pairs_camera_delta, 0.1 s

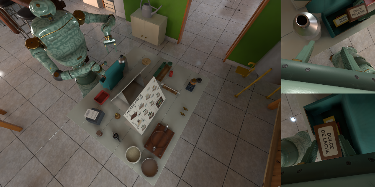R -340 -198 1306, 29 18 94, 75 56 -34, 54. L -286 -423 1312, 15 80 58, -96 24 -10, 69. Base. Camera 1156, -4 -50 -87

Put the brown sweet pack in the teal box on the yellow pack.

R: position x=+14 y=-11 z=+4 rotation rx=-0.2 ry=-2.1 rz=-4.6 grip=-10 | L: position x=-1 y=+0 z=+0 rotation rx=-0.1 ry=+0.0 rz=+0.0 | base forward=+0 left=+0 turn_left=+0.0
